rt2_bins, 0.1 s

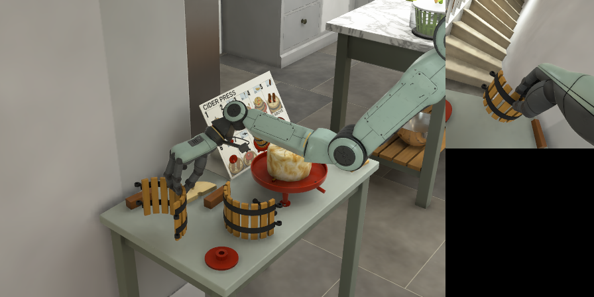R 711 250 156, 14 31 -94, 40 85 34, 4, tips 19 42 148, 30 64 149, 8 66 150, -13 52 67. Base. Camera -254 1255 1072, 54 -68 -49, -78 -62 -2

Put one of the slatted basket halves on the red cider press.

0 128 128 128 128 128 128 255 128 128 128 128 128 128 128 128 128 128 128 128 114 128 128
